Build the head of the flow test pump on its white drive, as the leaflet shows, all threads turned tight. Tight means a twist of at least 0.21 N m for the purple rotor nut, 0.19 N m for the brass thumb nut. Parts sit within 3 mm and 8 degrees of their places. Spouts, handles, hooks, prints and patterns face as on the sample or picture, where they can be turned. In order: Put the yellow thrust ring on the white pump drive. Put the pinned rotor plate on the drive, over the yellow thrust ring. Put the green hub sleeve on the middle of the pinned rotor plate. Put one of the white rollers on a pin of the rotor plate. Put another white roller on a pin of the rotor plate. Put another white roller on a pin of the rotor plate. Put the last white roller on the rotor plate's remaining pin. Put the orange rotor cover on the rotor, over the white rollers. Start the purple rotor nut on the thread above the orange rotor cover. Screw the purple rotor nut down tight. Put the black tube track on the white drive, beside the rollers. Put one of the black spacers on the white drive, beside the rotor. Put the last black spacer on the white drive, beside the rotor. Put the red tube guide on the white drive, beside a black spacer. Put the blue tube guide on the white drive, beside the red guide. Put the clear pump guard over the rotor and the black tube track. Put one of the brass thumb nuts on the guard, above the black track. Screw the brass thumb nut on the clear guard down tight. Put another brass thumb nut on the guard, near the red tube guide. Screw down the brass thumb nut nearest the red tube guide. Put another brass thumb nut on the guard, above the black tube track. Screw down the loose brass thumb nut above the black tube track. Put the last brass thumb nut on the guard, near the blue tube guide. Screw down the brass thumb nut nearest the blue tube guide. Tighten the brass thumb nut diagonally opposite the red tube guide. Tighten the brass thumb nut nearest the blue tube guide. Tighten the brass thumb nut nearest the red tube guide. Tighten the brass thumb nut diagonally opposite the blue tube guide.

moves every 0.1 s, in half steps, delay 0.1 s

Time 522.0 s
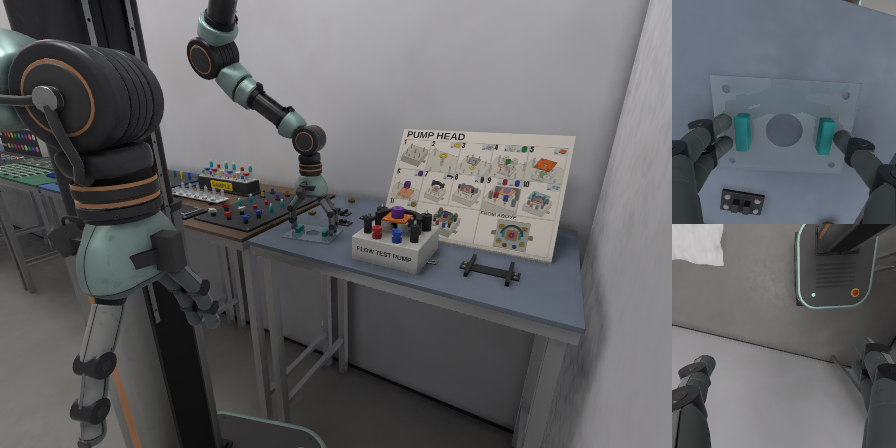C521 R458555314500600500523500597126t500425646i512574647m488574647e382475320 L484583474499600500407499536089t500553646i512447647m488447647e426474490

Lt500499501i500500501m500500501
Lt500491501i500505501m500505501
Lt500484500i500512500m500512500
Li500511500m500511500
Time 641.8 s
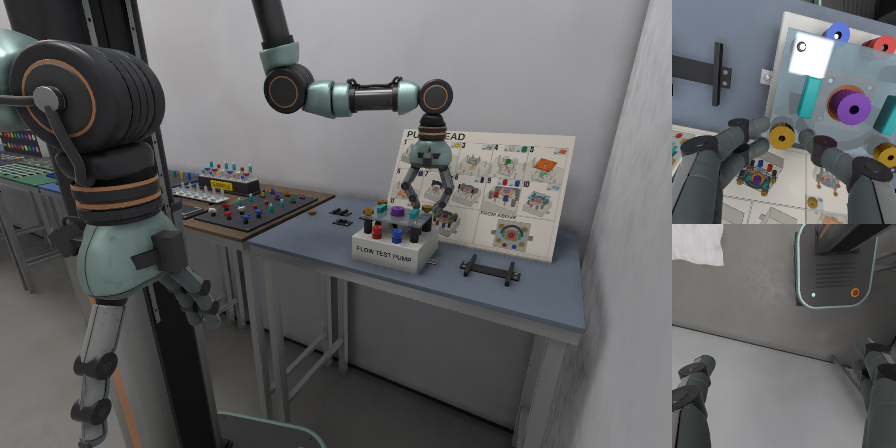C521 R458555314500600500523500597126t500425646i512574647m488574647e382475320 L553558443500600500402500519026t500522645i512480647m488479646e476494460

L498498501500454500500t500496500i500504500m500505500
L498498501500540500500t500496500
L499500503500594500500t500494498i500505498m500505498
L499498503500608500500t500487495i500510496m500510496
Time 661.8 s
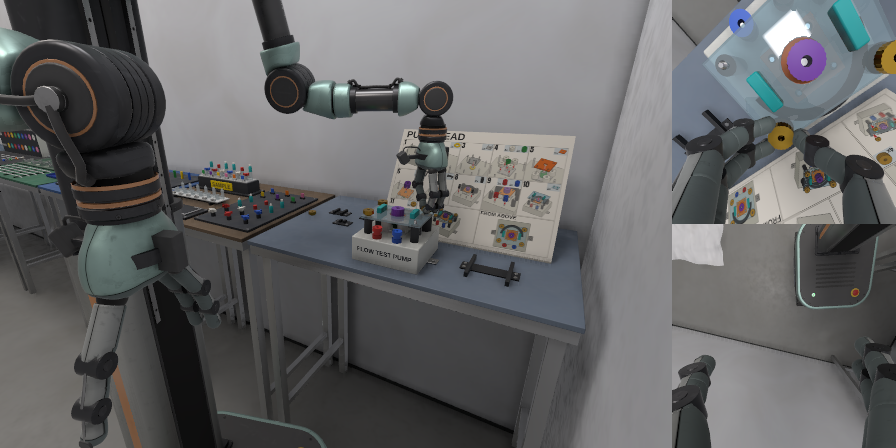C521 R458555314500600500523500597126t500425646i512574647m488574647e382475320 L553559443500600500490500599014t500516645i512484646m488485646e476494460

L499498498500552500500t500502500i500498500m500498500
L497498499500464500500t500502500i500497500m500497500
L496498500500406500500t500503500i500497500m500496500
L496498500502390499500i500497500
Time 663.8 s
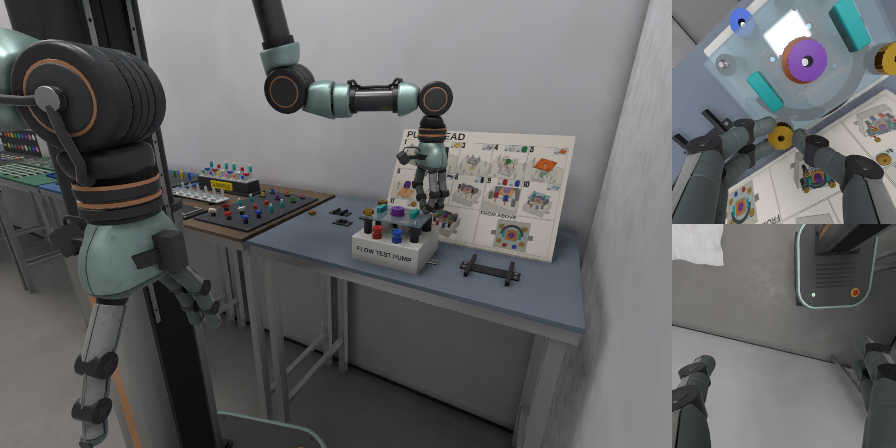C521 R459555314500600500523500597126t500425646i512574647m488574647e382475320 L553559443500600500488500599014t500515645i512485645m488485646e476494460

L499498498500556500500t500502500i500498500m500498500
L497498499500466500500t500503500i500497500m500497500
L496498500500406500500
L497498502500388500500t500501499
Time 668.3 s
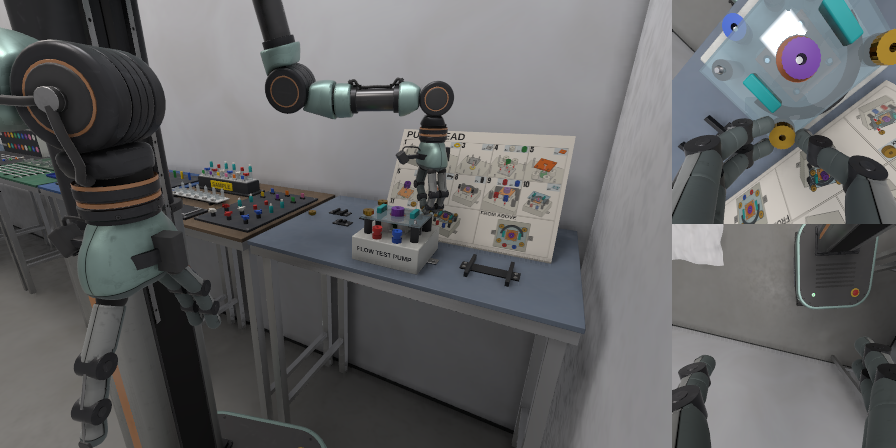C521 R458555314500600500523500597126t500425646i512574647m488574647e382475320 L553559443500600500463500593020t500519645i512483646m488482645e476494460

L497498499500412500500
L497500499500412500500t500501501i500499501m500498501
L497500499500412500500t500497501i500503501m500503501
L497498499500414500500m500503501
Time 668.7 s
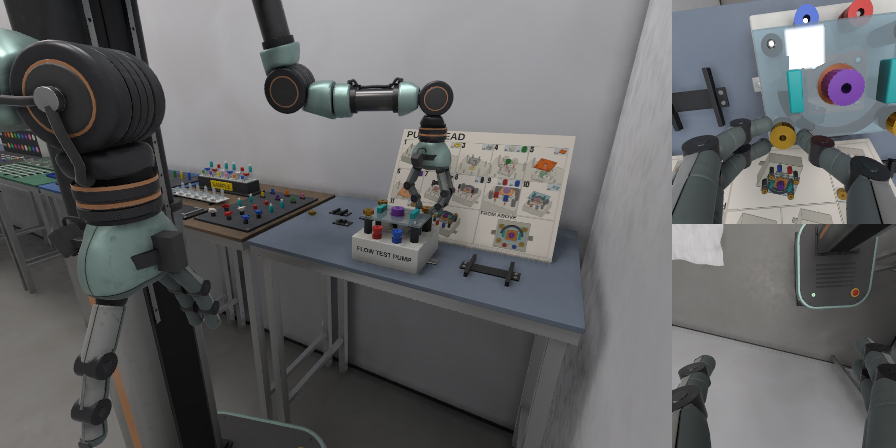C521 R458555314500600500523500597126t500425646i512574647m488574647e382475320 L553559443500600500414500551023t500520645i512481646m488480646e476494460

L498498501500458500500t500496500i500504500m500504500
L498498501500528500500t500495498i500504498m500503499
L499498503500574500500t500486494i500511496m500510496
L499498503500586500500t500479490i500516493m500514494
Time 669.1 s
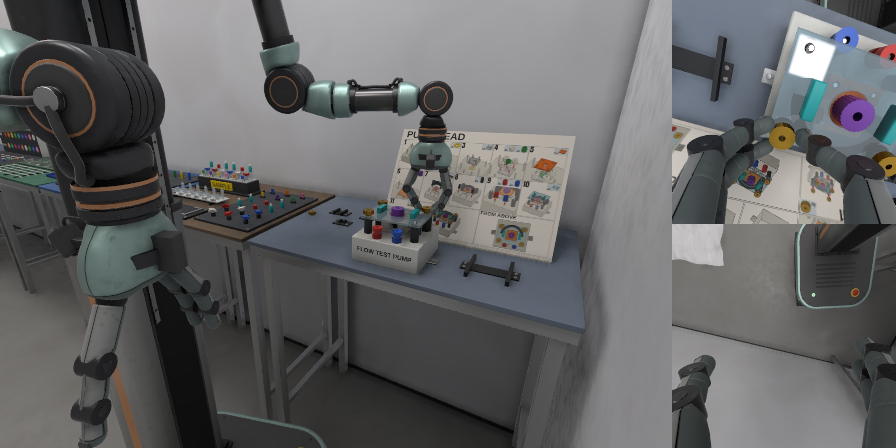C521 R458555314500600500523500597126t500425646i512574647m488574647e382475320 L553559443500600500409500543017t500517645i512484647m488483646e476494460

L501498502500588500500t500482492i500514495m500512495
L500498500500586500500t500488495i500510496m500508497
L500498500499586498500t500494498i500505499m500504499
L500498500499588498500t500501500i500499500m500499500
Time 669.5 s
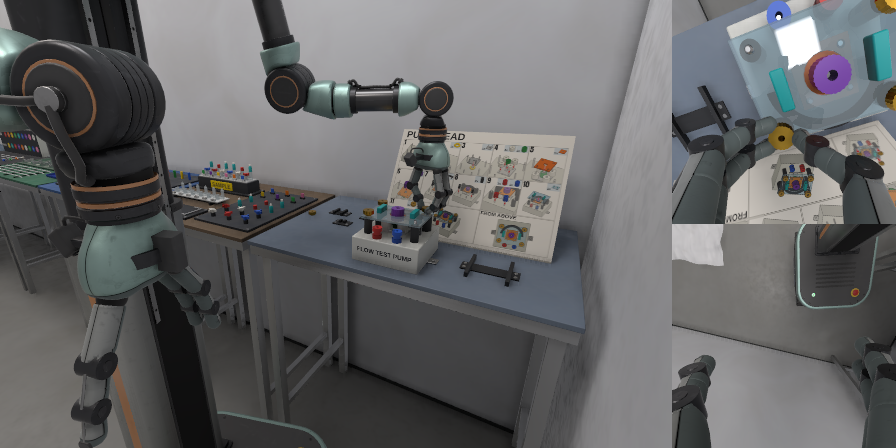C521 R458555314500600500523500597126t500425646i512574647m488574647e382475320 L553559443500600500454500589013t500516645i512485646m488485645e476494460

L500498500500564500500t500501500i500498500m500498500
L499498498500530500500t500502499i500498499m500497500
L497498499500508500500t500502500i500498500m500497500
Li500498500m500497500
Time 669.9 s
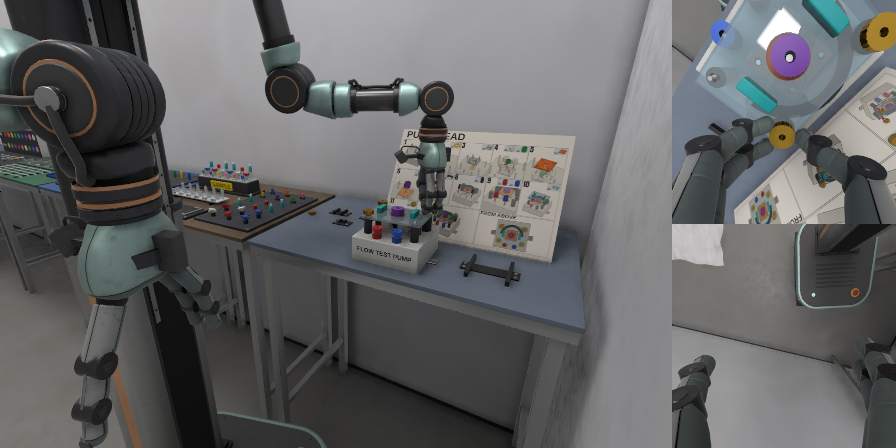C521 R459555314500600500523500597126t500425646i512574647m488574647e382475320 L553559443500600500489500599020t500519645i512482646m488482646e476494460

Lt500501500m500499500
L498488501
L498470501
L484460516t500504500i500496500m500496500
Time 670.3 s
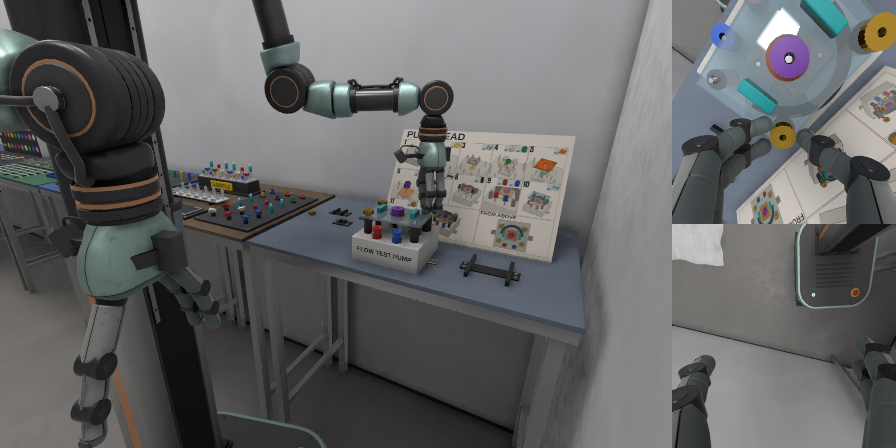C521 R458555314500600500523500597126t500425646i512574647m488574647e382475320 L553557443500600500490500599023t500521645i512481646m488481646e476494461

L459466542500498500500i500495500
L439478563500496500500
L429488573500496500500t500502500m500498500
L425496578500496500500m500499501
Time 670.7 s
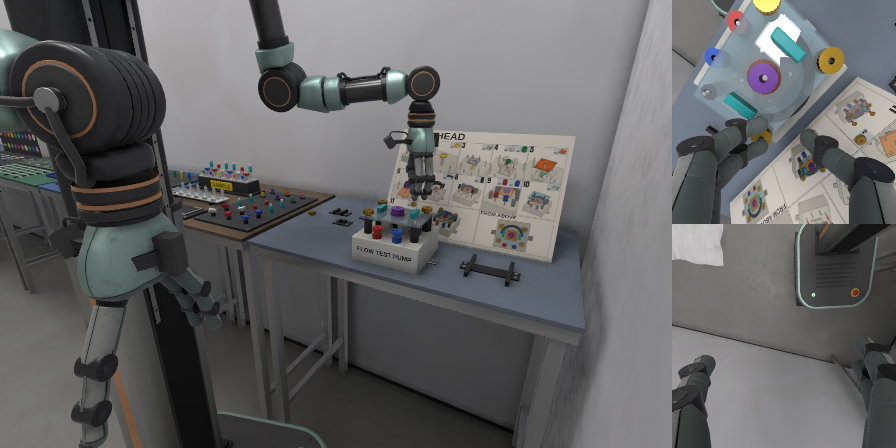C521 R459555314500600500523500597126t500425646i512574647m488574647e382475320 L544551453500600500488500599030t500524645i512476646m488477646e465491477

L427500577500496500500m500499501
L426500575500496500500
L426502575500496500500
L426508575498494501500
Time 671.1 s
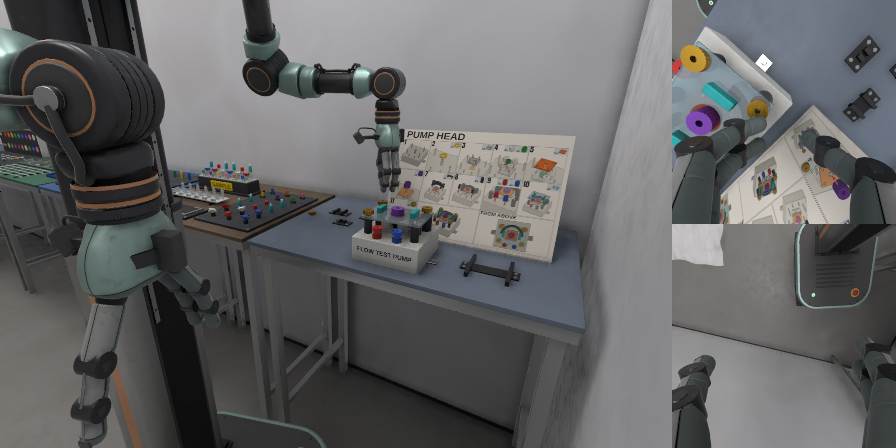C521 R458555314500600500523500597126t500425646i512574647m488574647e382475320 L528551469501600500485500599032t500525645i512476646m488476647e454476502

L427514574
L431522572500496500500
L431530572501496502500
L433536568500496500500
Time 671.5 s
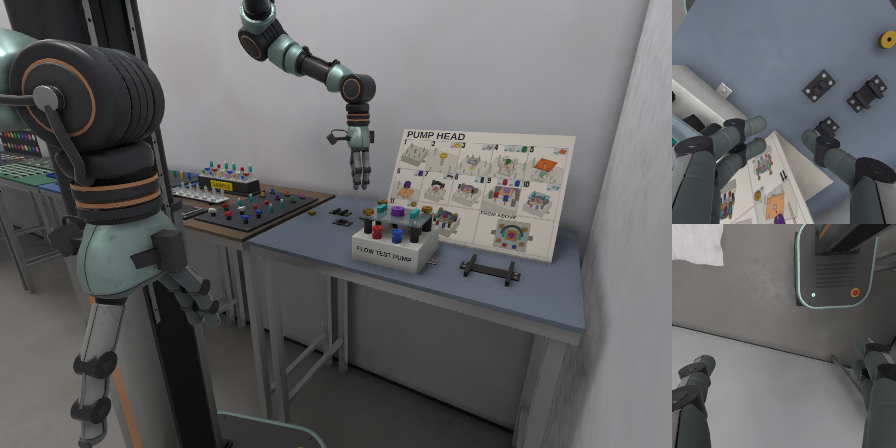C521 R458555314500600500523500597126t500425646i512574647m488574647e382475320 L512555485500600500481500598032t500525645i512476646m488476647e452454519

L435540567500496500500
L433544568500496500500
L433544568500496500500
L434542566
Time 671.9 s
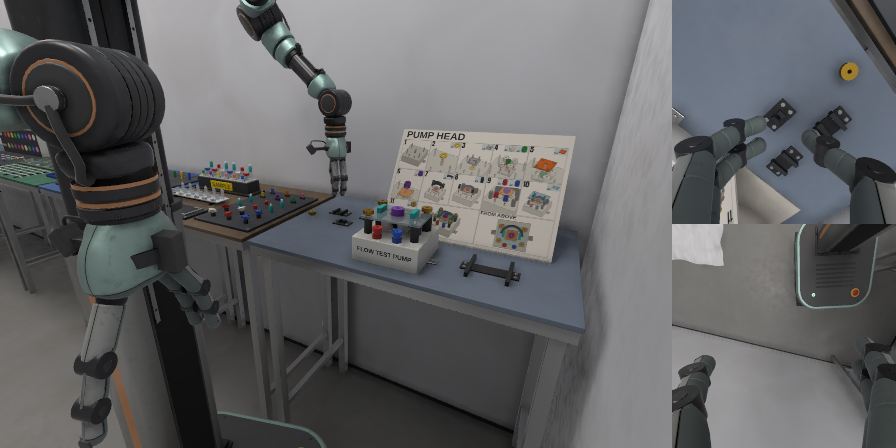C521 R458555314500600500523500597126t500425646i512574647m488574647e382475320 L497565500500600500479500598032t500525645i512476646m488476647e449446522

L432544567500496500500
L442538559
L454530548502498499500
L469520530503498501500
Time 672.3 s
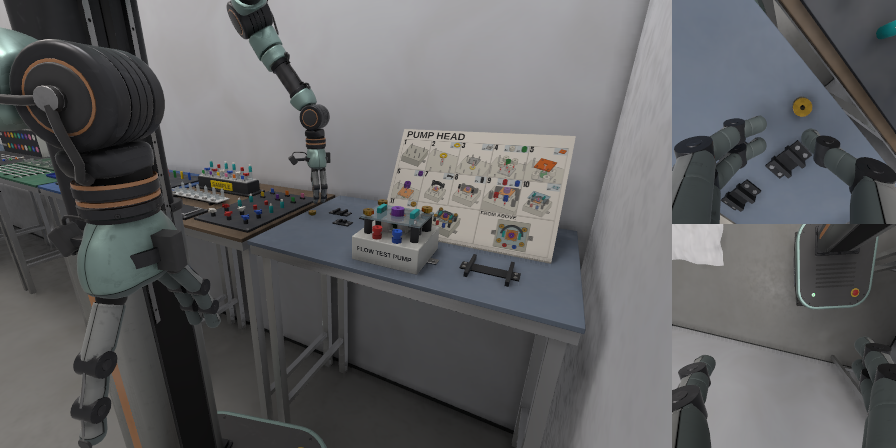C521 R458555314500600500523500597126t500425646i512574647m488574647e382475320 L484574514500600499476501597032t500525645i512476646m488476647e442448520

hold
hold
L502498499
hold
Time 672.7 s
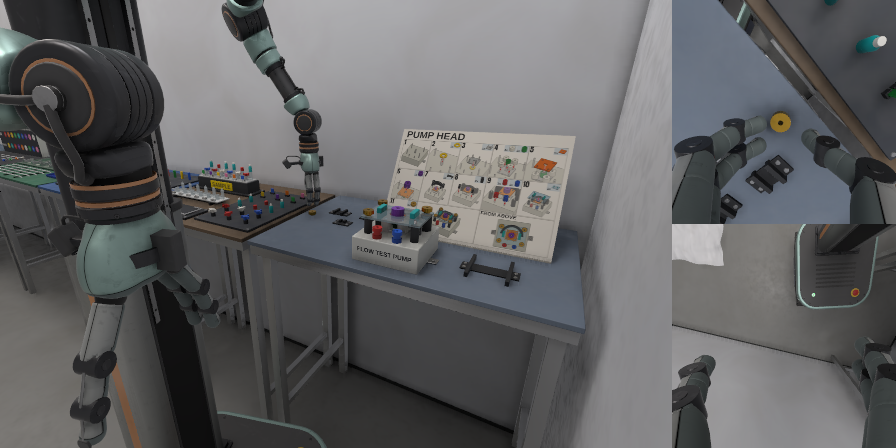C521 R458555314500600500523500597126t500425646i512574647m488574647e382475320 L481576517500600500475500597032t500525645i512476646m488476647e441448519

L500500500
L501510497
L501520497
L502526496
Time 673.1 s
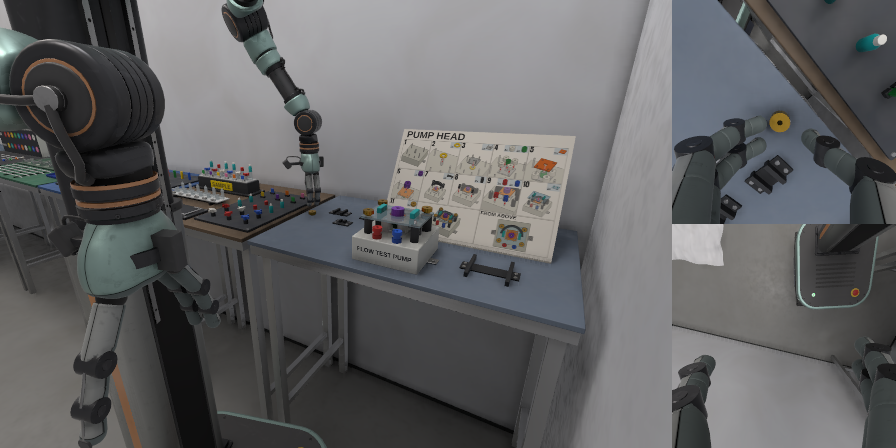C521 R458555314500600500523500597126t500425646i512574647m488574647e382475320 L481577517500600500475500597032t500525645i512476646m488476647e440451518

L502528496
L501526497
L499520498t500496500i500504500m500505500
L501512497t500489500i500511500m500512500
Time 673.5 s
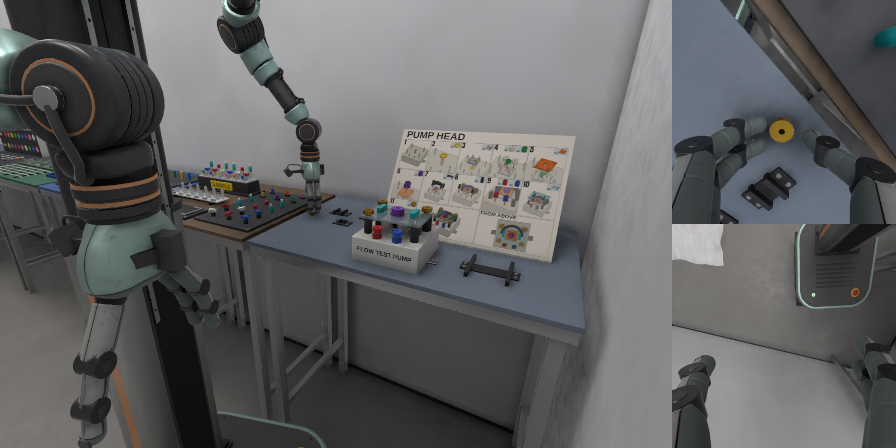C521 R458555314500600500523500597126t500425646i512574647m488574647e382475320 L481583516500600500475500597032t500525645i512476646m488476647e438458513

Lt500494501i500505501m500505500
Lt500497499i500503499m500504499
L500498500t500494498i500505498m500505498
Lt500490496i500508497m500508497
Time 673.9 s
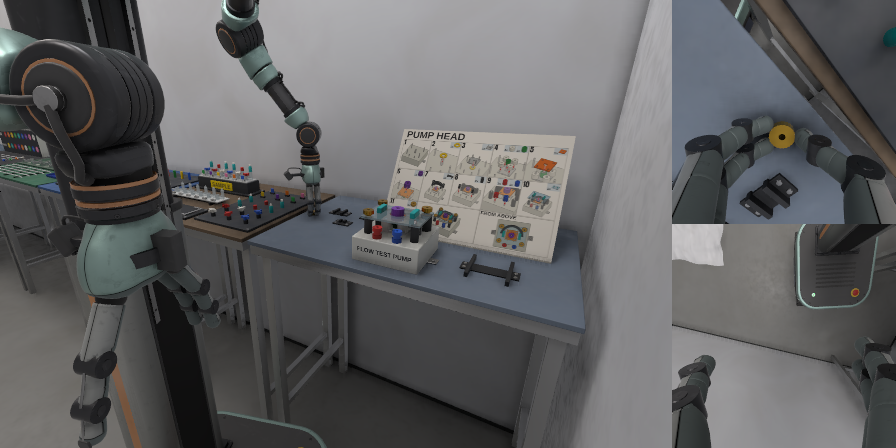C521 R458555314500600500523500597126t500425646i512574647m488574647e382475320 L481584516500600500475500597018t500518645i512482646m488483646e438459512

hold
Lt500491497i500507498m500508498
hold
hold
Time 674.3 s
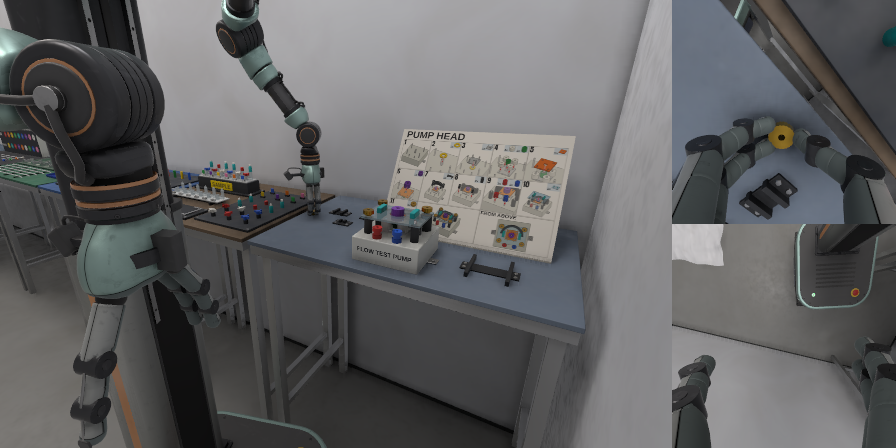C521 R458555314500600500523500597126t500425646i512574647m488574647e382475320 L481584516500600500475500597015t500516645i512484646m488485646e438459512

Lm500508497
L501498497
hold
hold
